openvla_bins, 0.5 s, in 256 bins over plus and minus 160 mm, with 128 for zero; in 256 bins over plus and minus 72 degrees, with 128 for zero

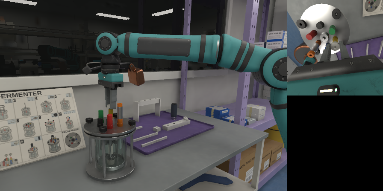R -125 36 743, -2 98 19, -61 -16 78, 26. Base. Camera 1212, 2 -98 -19

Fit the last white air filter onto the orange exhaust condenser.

128 125 128 128 128 128 96 128 128 128
